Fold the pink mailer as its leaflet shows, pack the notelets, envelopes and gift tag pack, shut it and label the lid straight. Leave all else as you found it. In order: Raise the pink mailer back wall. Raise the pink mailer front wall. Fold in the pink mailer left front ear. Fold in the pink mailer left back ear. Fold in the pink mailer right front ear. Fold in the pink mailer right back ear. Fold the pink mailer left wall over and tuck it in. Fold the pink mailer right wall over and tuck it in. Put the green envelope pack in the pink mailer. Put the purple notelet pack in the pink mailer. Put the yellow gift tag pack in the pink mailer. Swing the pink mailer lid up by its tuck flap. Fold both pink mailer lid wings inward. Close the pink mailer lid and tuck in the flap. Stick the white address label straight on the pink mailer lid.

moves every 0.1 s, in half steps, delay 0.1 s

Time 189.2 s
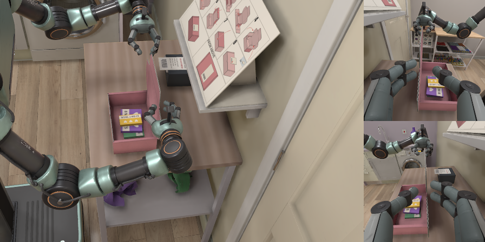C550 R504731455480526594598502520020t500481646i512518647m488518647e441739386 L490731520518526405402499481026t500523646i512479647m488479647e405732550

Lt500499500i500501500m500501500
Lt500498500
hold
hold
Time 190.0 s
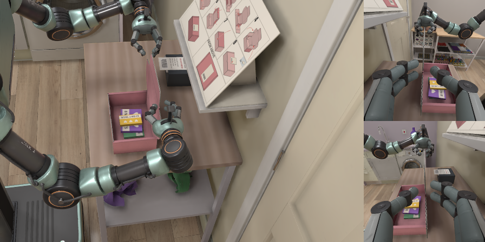C550 R504731454480526595598501520020t500481646i512518647m488518647e441739386 L491731520519526405402499480020t500519645i512482647m488482647e406732550

R499498502t500501500i500499500m500498500 L499498496i500501500m500501500
R496498520t500503499i500497499m500497499 L505498478499500502500t500498499i500502499m500502499
R491496541499500502500t500510497i500492498m500492498 L509496457t500491497i500507498m500507498
R490496551t500504499i500497499m500497499 L512494447499500502500t500497499i500502499m500502499
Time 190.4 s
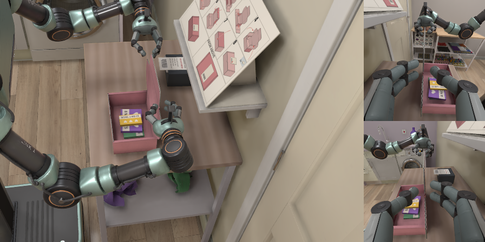C550 R504731456480526595598501520018t500482645i512517647m488517647e441739387 L491731518519526405402499480019t500519645i512483647m488483646e406733549

R491496549499500502500t500508497i500494498m500494498 L512496449t500493497i500506498m500506498
R495496530499500502500t500501502i500497501m500497501 L506496468t500499502i500502501m500502501
Ri500498501 Lt500500502
Rt500500502i500498501m500498501 Lt500500503i500501502m500501502
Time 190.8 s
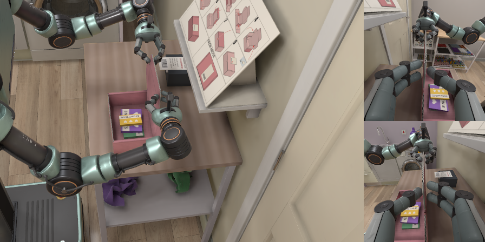C550 R503730465480526594598503520005t500489643i512511645m488511645e440739395 L494730509519526405402498480007t500512643i512488645m488488645e409735542

Rt500504500i500496500m500496500 Lt500497501i500504501m500503501
Rt500505500i500496500m500495500 Lt500495500i500505500m500504500
Rt500505500i500496500 Lt500494500i500506500m500505500
Rt500499500i500496500m500501500 Lt500495500i500501500m500505500
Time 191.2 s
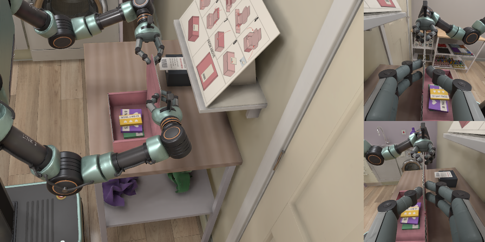C550 R503730465480526594598503520001t500490646i512509646m488508647e441739395 L494730508519526405402498480003t500510646i512490647m488490647e409735542

Rt500508496i500495498m500494497 Lt500498499i500502499m500501499
Rt500516492i500490495m500488494 Lt500491495i500508496m500507496
Rt500522488i500485492m500483492 Lt500484490i500515493m500513493
Lt500480488i500518491m500516492
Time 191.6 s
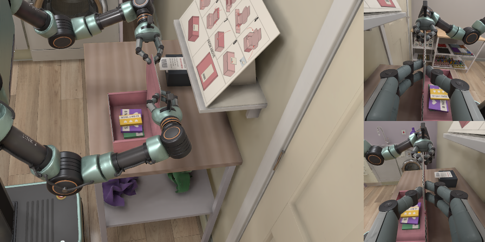C550 R503730465480526594598503520000t500492645i512507646m488507646e440739395 L494730508519526405402498480000t500508645i512492647m488492646e409735542

L498498499i500517492
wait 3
R499500497501500496500 L500500500501500496500
R508504501507500471500 L510504503507500471500
R518510502512500443500 L518510504512500443500
R510516501514500429500 L510516503516500430500
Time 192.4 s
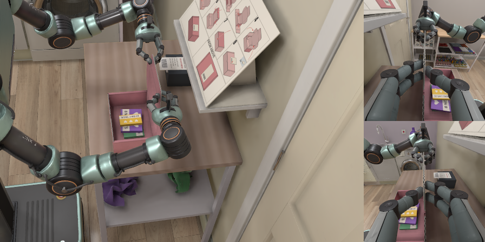C550 R504730466482525595598494520000t500492645i512507646m488506646e440739395 L495730509521526406402506480000t500507645i512492646m488493646e409735542

R497522497513502425500i500483492 L496522501517500426500
R485526495513502426500 L484526497517500428500t500482490i500519491m500513494
R483528495513500426500 L480528496517500428500
R485530495515500427500 L482530496515500427500m500516493
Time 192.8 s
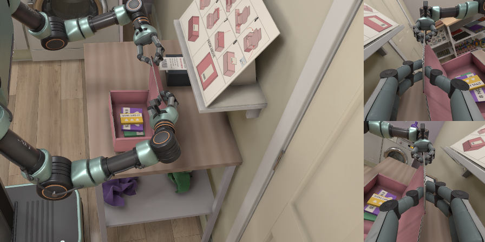C550 R504732466495521598581444516000t500493645i512508646m488507646e433744393 L495733509534521408419556483000t500506644i512492647m488492646e401739543

R487530496515500425500 L484530497515500425500
R490530497515500427500t500519490i500485492m500481491 L488530498517500428500
R495530496513500425500 L492530499517500426500
R501530498515500425500 L496530499515500425500t500483491i500516492m500518491
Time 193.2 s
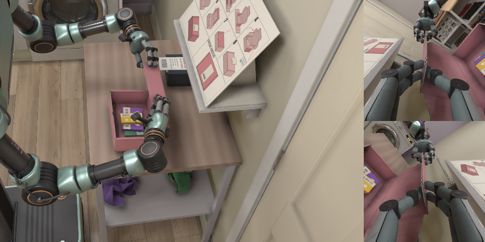C550 R501737465503510599541409508000t500493645i512506646m488508647e423748391 L493737508542510410459591491000t500506644i512493646m488490647e392742542

R503528499515500427500 L498530499515500427500
R504524499512502437500 L500526500514500437500
R503518499508502456500 L500520500511500457500
R501500498499500504500 L498502499501500504500
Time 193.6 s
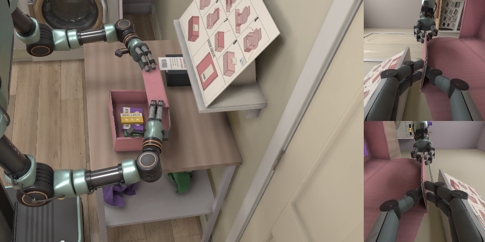C550 R502742465506498600492400498000t500493645i512506646m488508647e420749391 L493741508545497411509600501000t500506644i512493646m488491646e390744539

R499484497489500549500 L496486501491500549500
R499476497484500570500 L494478500488500572500
R496476499486500571500 L494478500488500572500
R499484497491500548500 L496486501491500548500
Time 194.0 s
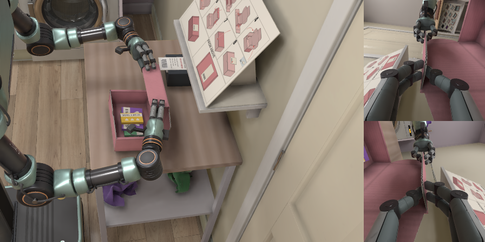C550 R502740465506504600512401503000t500493645i512506646m488508647e421748391 L493740508545503411488599497000t500506645i512493646m488491646e390744540

L498496499496500520500
hold
hold
R496490499492500531500 L496490501494500532500
